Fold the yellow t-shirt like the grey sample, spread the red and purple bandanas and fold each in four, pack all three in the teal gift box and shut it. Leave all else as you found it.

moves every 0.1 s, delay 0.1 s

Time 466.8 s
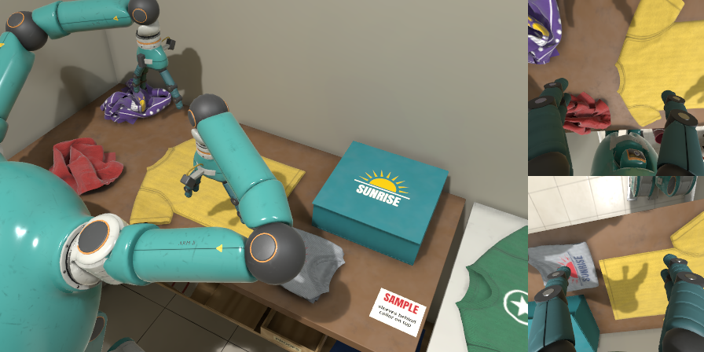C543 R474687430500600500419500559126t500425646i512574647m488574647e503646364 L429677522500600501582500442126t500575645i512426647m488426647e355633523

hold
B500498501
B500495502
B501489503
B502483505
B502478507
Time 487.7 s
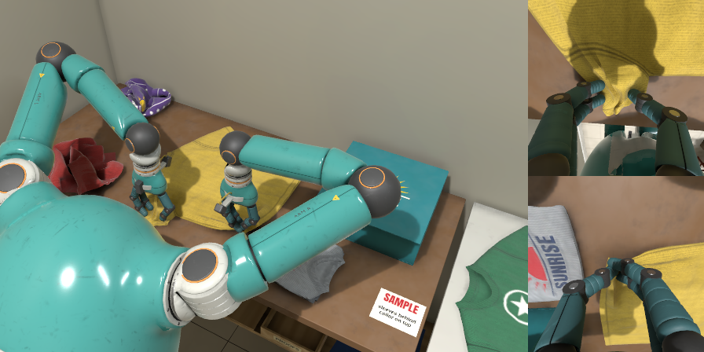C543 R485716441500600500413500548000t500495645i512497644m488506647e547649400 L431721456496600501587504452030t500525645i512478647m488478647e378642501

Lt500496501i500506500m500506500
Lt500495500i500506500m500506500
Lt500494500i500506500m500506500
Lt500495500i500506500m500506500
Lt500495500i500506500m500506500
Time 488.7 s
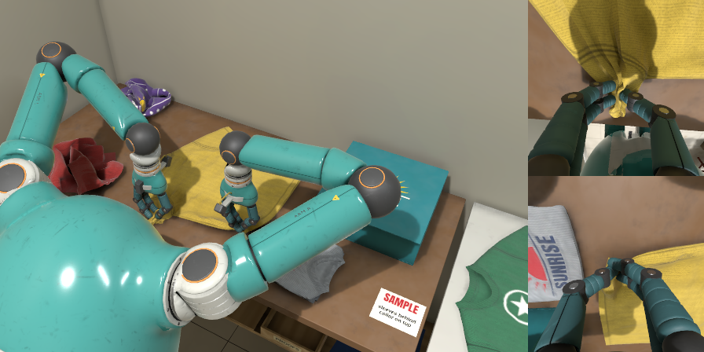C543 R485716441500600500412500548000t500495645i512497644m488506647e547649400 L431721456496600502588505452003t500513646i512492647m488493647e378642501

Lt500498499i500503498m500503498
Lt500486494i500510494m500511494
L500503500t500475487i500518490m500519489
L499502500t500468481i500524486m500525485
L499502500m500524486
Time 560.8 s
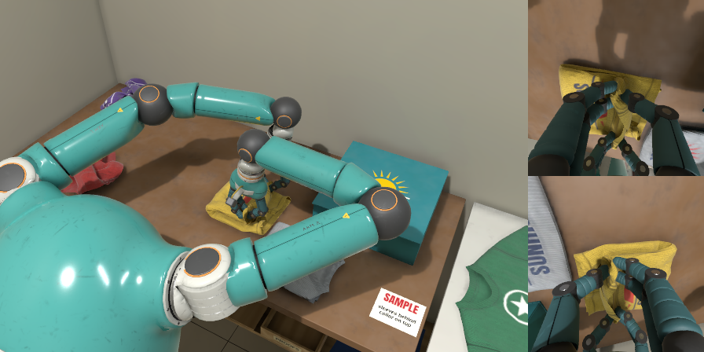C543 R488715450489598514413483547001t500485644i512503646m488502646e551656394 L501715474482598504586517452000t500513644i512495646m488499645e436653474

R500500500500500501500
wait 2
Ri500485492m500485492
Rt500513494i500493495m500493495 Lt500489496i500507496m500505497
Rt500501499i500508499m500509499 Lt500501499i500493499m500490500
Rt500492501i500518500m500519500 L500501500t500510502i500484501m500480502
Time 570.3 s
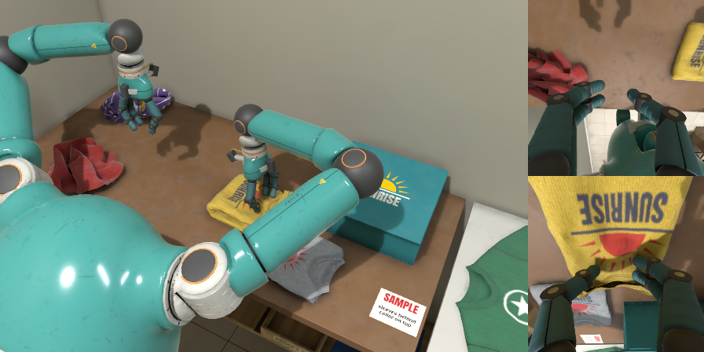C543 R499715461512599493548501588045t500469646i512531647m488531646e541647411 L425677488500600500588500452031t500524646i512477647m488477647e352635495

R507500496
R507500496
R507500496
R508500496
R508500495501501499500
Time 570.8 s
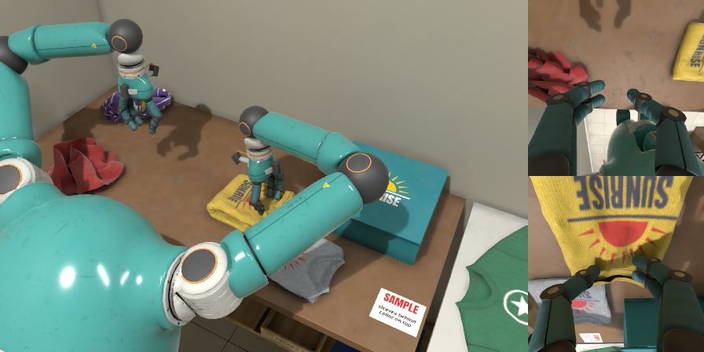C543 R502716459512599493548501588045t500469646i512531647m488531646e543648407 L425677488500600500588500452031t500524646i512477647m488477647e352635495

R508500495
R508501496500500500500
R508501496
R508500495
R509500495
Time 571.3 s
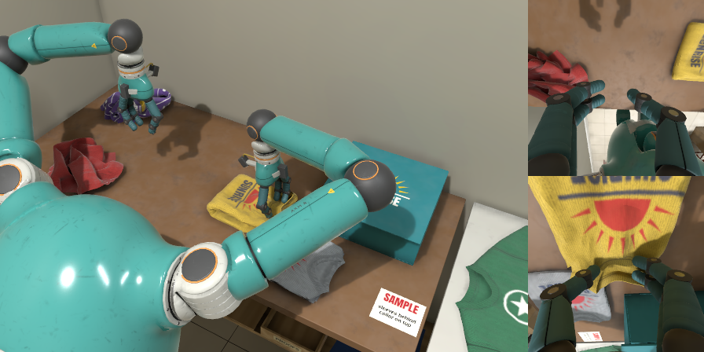C543 R507716456512599493548500588045t500469646i512531647m488531646e546648403 L425677488500600500588500452031t500524646i512477647m488477647e352635495

R509501495e504498490
R509502494e503498491
R508502495
R509502495
R509501495
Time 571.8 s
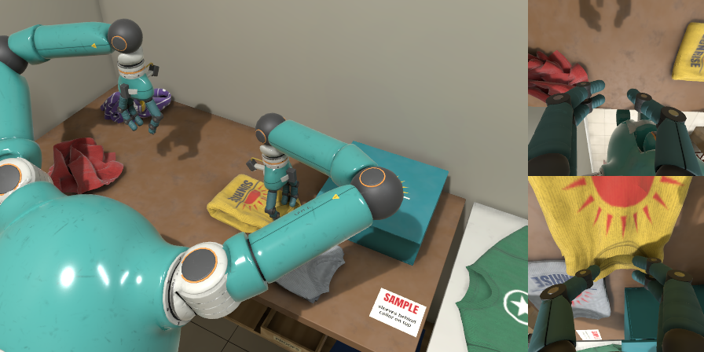C543 R511716454512599493548500588045t500469646i512531647m488531646e548648398 L425677488500600500588500452031t500524646i512477647m488477647e352635495

R509500495
R509498494
R508495494
R506490495
R502486496501499501500
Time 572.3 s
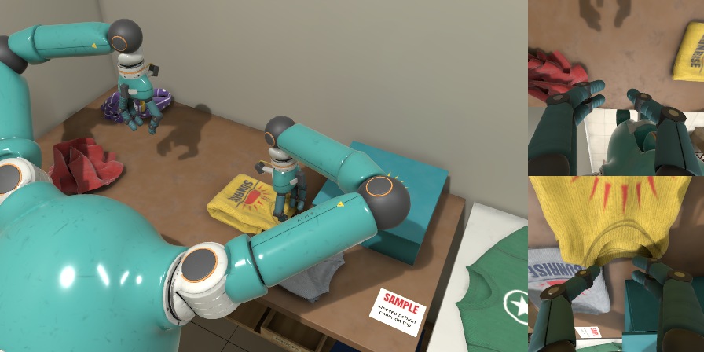C543 R516716450512599493548500588045t500469646i512531647m488531646e550648393 L425677488500600500588500452031t500524646i512477647m488477647e352635495

R498482498501497502500
R495478500501496503500
R491475501501496503500
R490475501501495503500
R489477502501493503500e496490500
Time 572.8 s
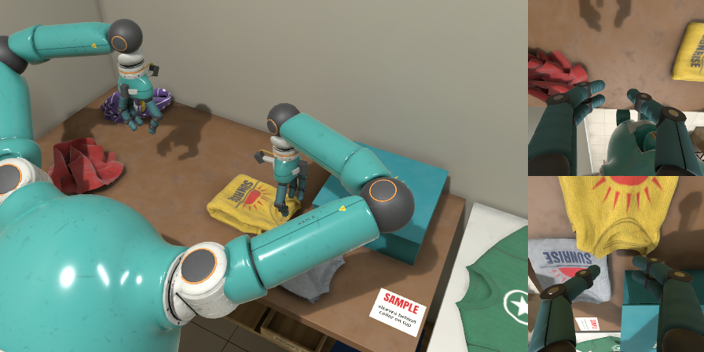C543 R515705450509600496544500590045t500469646i512531647m488531646e550645390 L425677488500600500588500452031t500524646i512477647m488477647e352635495

R488480502500491503500e495490503
R486482503500489502500
R484483505501487502500
R483484506501487502500
R482485506500488502500
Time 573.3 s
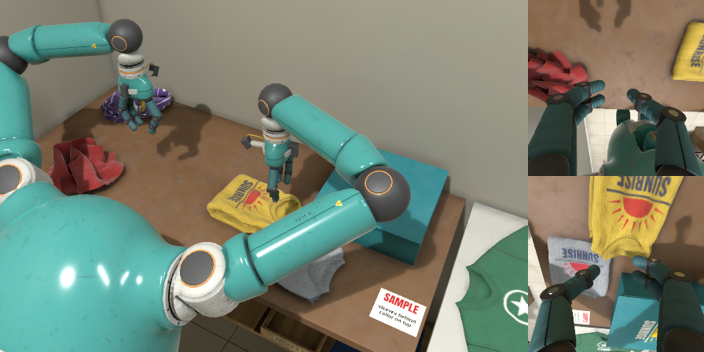C543 R507694451504600499526500597045t500469646i512531647m488531646e547641392 L425677488500600500588500452031t500524646i512477647m488477647e352635495

R480486507500488502500
R479488507500488502500
R479488508501489502500
R480490507501490502500
R487494504500494501500
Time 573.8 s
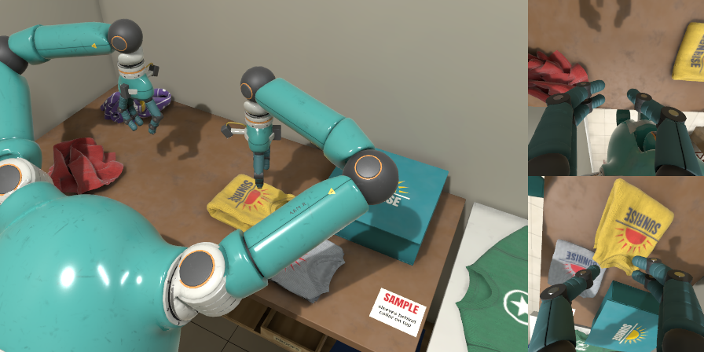C543 R496686455501600500504500600045t500469646i512531647m488531646e543638399 L425677488500600500588500452031t500524646i512477647m488477647e352635495

hold
hold
R501500500
L499500501t500499500i500501500m500501500
L495500504500504500500t500496499i500503499m500503499
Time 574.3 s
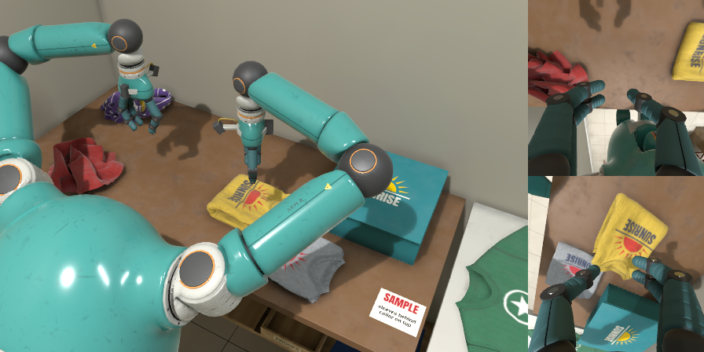C543 R493685456500600500498500600045t500469646i512531647m488531646e542637402 L425677488500600500588500452031t500524646i512477647m488477647e352635495

L490500506500508500500t500499500i500501500m500501500
L487500508500509500500
L487501508500510500500
L486502509500512501500
L485502509500513501500
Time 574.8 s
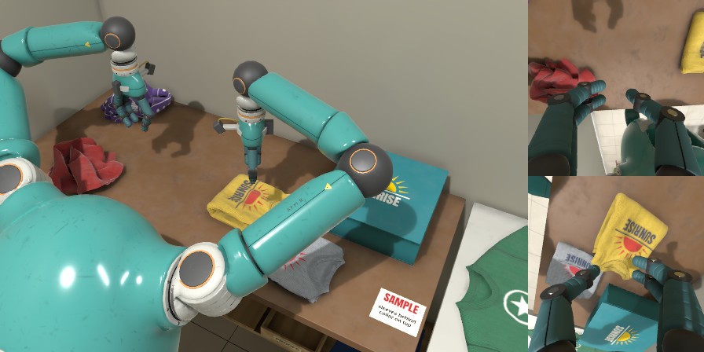C543 R493685456500600500498500600045t500469646i512531647m488531646e542637402 L420677491500600500580500441028t500523645i512478647m488478647e347637494

L485502510500513500500
L485503510500513500500e484504495
L484504510500514500500
L484504510500515500500
L484505510500515500500
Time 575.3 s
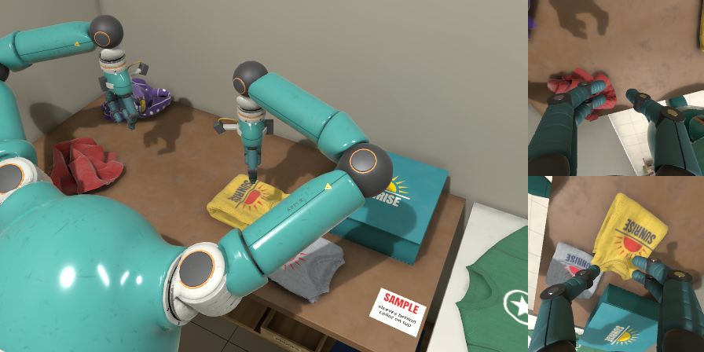C543 R493685456500600500498500600045t500469646i512531647m488531646e542637402 L412679497500600500563500422028t500523645i512478647m488478647e339640492

L485506510500515500500
L485507510500516500500
L485507510500517500500
L486507509500517500500
L487507509500516500500
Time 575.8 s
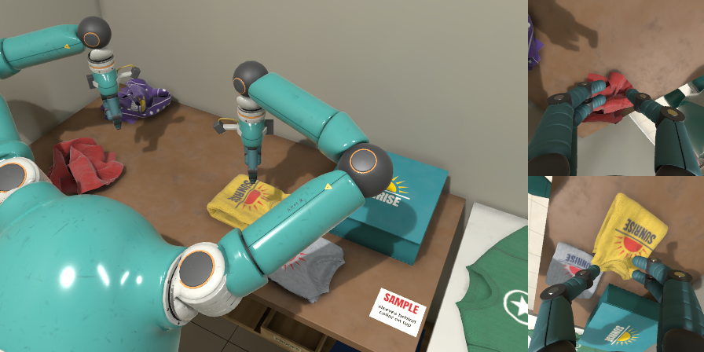C543 R493685456500600500498500600045t500469646i512531647m488531646e542637402 L403682502500600500536500407028t500523645i512478647m488478647e332645490

L488508509500516500500
L488508508500517500500
L489508507500517500500
L490508507500516500500
L491510506500516500500
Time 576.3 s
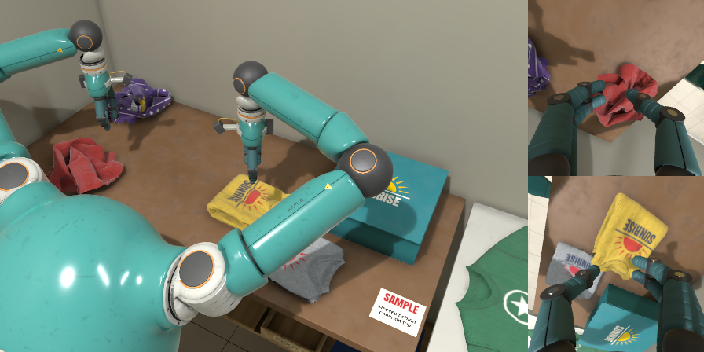C543 R493685456500600500498500600045t500469646i512531647m488531646e542637402 L396687507500600500505500400028t500523645i512478647m488478647e327647487

L491511506500515500500
L492511506500514500500
L493512505500514500500
L493513504500514500500
L493513504500513500500
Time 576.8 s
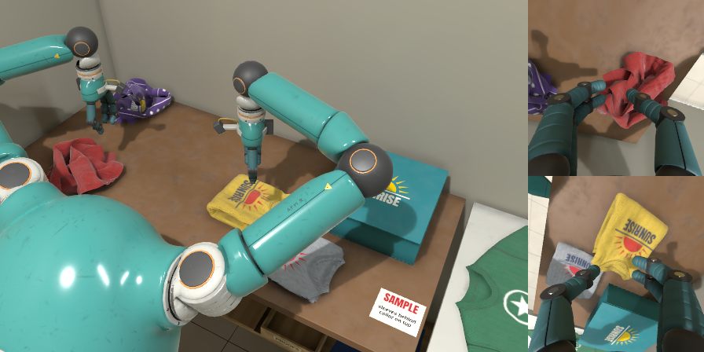C543 R493685456500600500498500600045t500469646i512531647m488531646e542637402 L391693510500600500477500403028t500523645i512478647m488478647e323650485

L495512504500512500500
L496512503500512500500
L496512503500511500500
L496511503500510500500
L497510502500510500500
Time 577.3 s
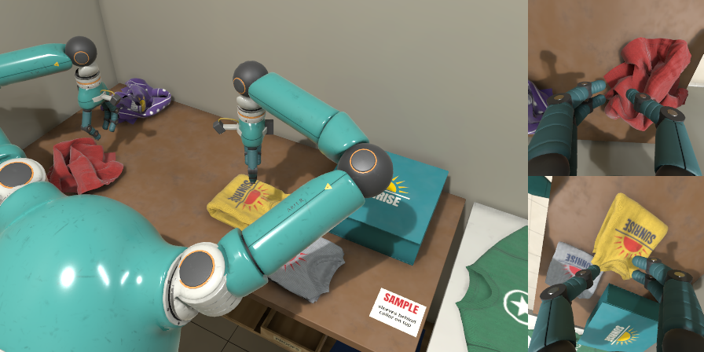C543 R493685456500600500498500600045t500469646i512531647m488531646e542637402 L388699512499600500455500411028t500523645i512478647m488478647e320651483

L498509501500509500500
L499506501
hold
hold
hold
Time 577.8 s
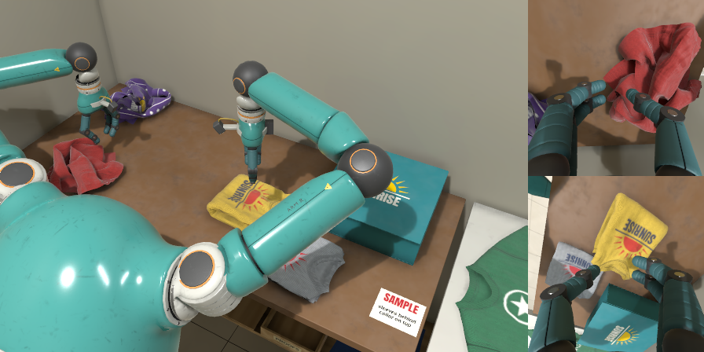C543 R493685456500600500498500600045t500469646i512531647m488531646e542637402 L387703513499600500445499417028t500523645i512478647m488478647e320652483

hold
Le500495498
hold
hold
Le500496498
hold
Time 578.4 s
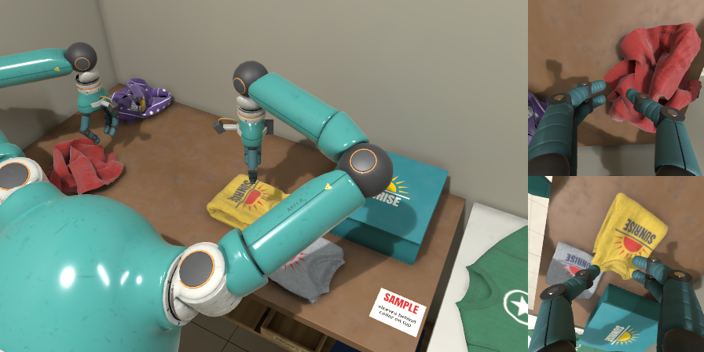C543 R493685456500600500498500600045t500469646i512531647m488531646e542637402 L387703513499600500445499417028t500523645i512478647m488478647e320650482

Le500495498
hold
Le500495498
L500501500
hold
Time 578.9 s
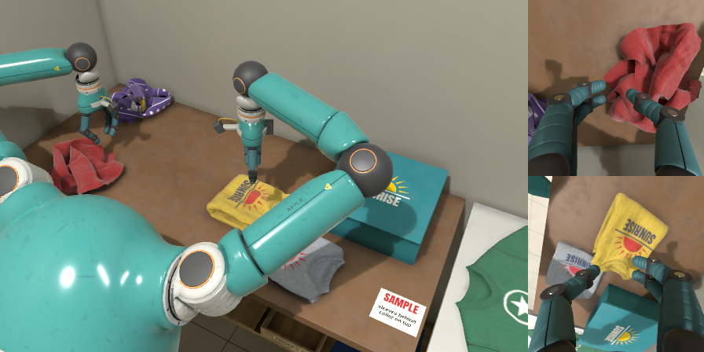C543 R493685456500600500498500600045t500469646i512531647m488531646e542637402 L387703513499600500445500417028t500523645i512478647m488478647e320648481

hold
hold
L500500500500498499500
L500501499500496499500
L500502499500494500500
L501504500501493500500
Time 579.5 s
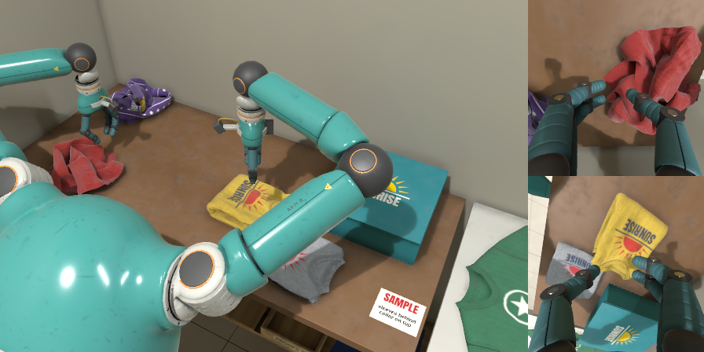C543 R493685456500600500498500600045t500469646i512531647m488531646e542637402 L387704513500600500448500414028t500523645i512478647m488478647e319648481

L501506499501492500500
L500507499500491500500
L500509499500491499500
L501511499501490499500
L501512499501490500500
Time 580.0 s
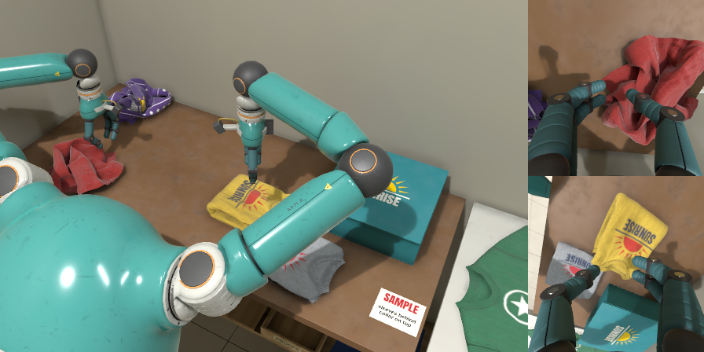C543 R493685456500600500498500600045t500469646i512531647m488531646e542637402 L388708512501600501463501407028t500523645i512478647m488478647e319649481

L501513498501490500500
L500514498501490499500
L500514499500491499500
L500514499500495500500
L501514499
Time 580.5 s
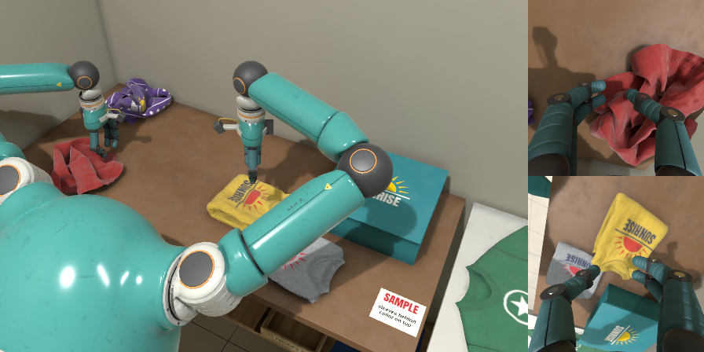C543 R493685456500600500498500600045t500469646i512531647m488531646e542637402 L388715512501600502480502402028t500523645i512478647m488478647e319650481

L500513498
L500511498
L500507499
hold
hold
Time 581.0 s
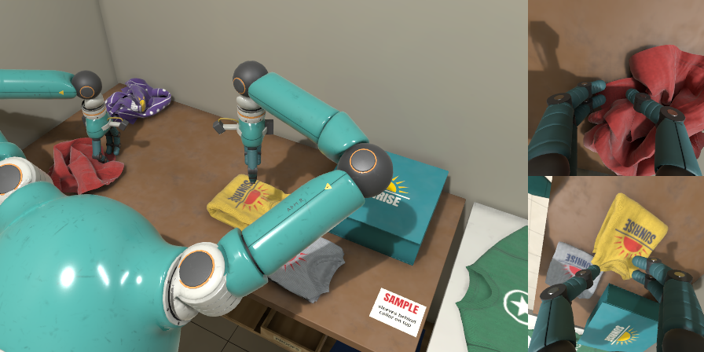C543 R493685456500600500498500600045t500469646i512531647m488531646e542637402 L388721511501600503480503402028t500523645i512478647m488478647e319650482

hold
L500500500
L500501500
L500502500
L500503500
L500503500
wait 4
L500502500t500501501
hold
hold
Lt500502501
hold
hold
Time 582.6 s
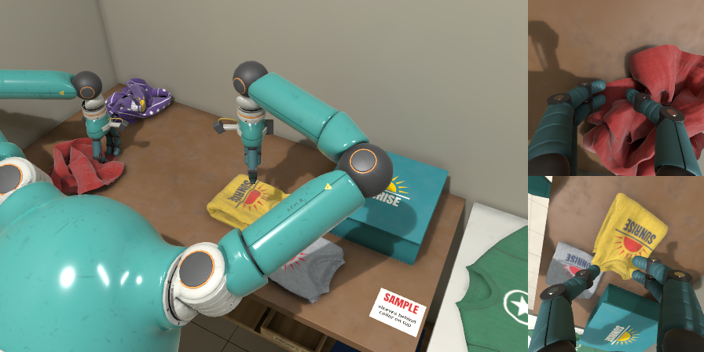C543 R493685456500600500498500600045t500469646i512531647m488531646e542637402 L388721511501600502480503402028t500523645i512478647m488478647e319650482

L500503501500499500500t500495500i500505500m500505500
L500503502499498500500
L500503503t500495500i500505500m500505500
Lt500495500i500505500m500505500
L501502502t500495500i500505500m500505500
L501503503t500495500i500505500m500505500
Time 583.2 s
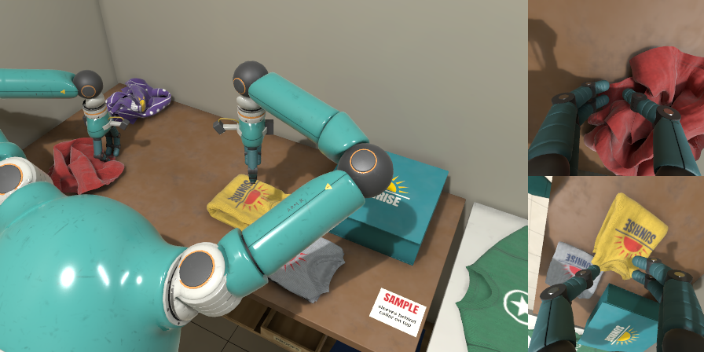C543 R493685456500600500498500600045t500469646i512531647m488531646e542637402 L388721511501600501482502402017t500517645i512483647m488483647e320650482

L500503503t500495500i500505500m500505500
L500503503t500496500i500505500m500505500
Lt500496500i500505500m500505500
L500503502t500496500i500506500m500505500
L500503502t500496500i500506499m500505500
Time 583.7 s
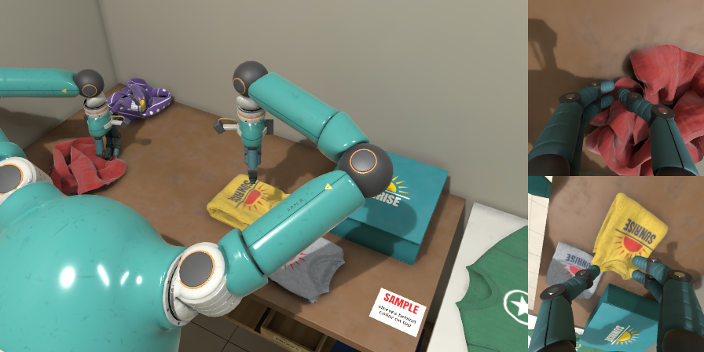C543 R493685456500600500498500600045t500469646i512531647m488531646e542637402 L389721513501600502482502402003t500510645i512491647m488490646e320650483

Lt500501500i500506499m500505500
Li500507499m500506500
Lm500506500
Lt500499500i500502499m500502499
L499503499t500492497i500506497m500505497
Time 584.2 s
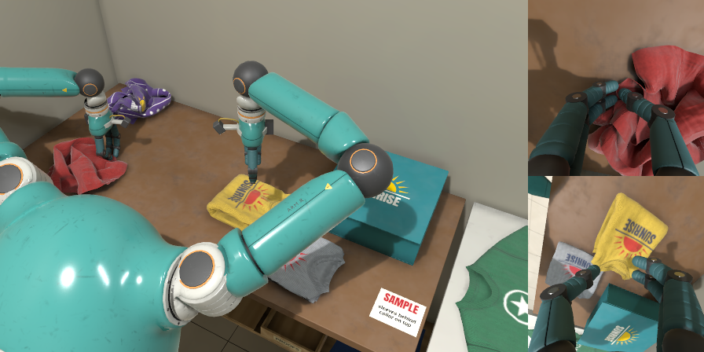C543 R493685456500600500498500600045t500469646i512531647m488531646e542637402 L389721513501600502482502402000t500512646i512495648m488495647e321650483

Lt500485494i500510495m500509495
Lt500482492i500514493m500512494
hold
L500502500t500486493
L500503500
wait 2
L501500501
L501499502
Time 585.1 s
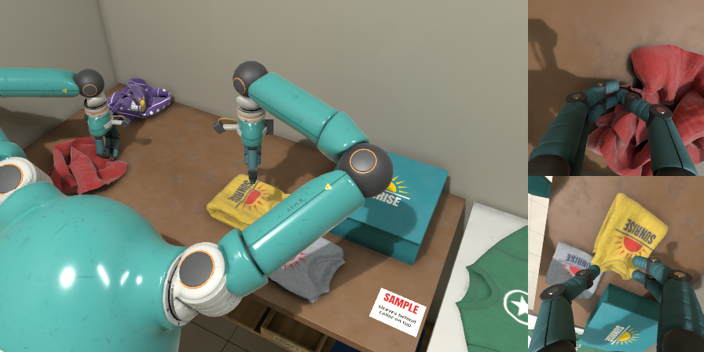C543 R493685456500600500498500600045t500469646i512531647m488531646e542637402 L389721513501600502482502402000t500508645i512497646m488497646e321650483

L502497503
L503495504
L504493504m500510495
L505491504
L506490504
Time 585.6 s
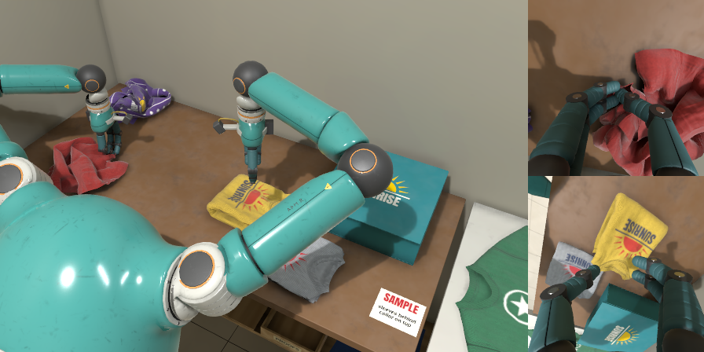C543 R493685456500600500498500600045t500469646i512531647m488531646e542637402 L390718515501600502482502402000t500507644i512497646m488498645e322649484

L507489504
L508487503501498499500
L509486502502497498500
L512485501503497498500
L514484501503497499500
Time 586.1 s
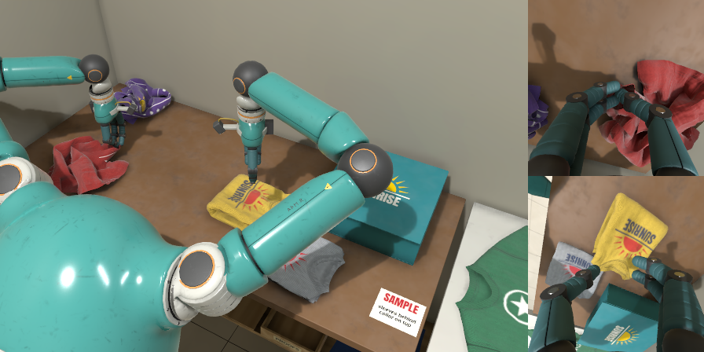C543 R493685456500600500498500600045t500469646i512531647m488531646e542637402 L395712517502600504485504401000t500507644i512497646m488498645e324647485

L515484500502497499500
L516484499502497498500
L517484498503498498500
L517484498502498499500
L517485498502498499500
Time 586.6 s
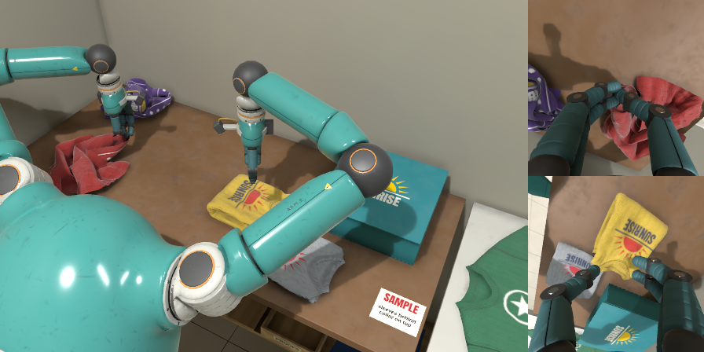C543 R493685456500600500498500600045t500469646i512531647m488531646e542637402 L404703516505599509490509401000t500506644i512499646m488498645e329644487

L516486497502498498500
L514487497502498498500
L512489498501498499500
L507494499
hold
